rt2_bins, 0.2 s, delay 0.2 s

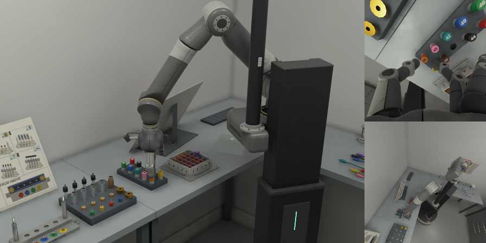R 113 494 80, 6 -2 -100, 95 -32 6, 26, tips 0 -26 176, 30 124 157, 0 24 177, -30 122 159. Camera -1583 871 976, 89 -26 -37, -28 -96 1

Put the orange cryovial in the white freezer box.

0 128 128 119 129 128 128 211 128 128 128 128 128 128 128 128 128 128 128 128
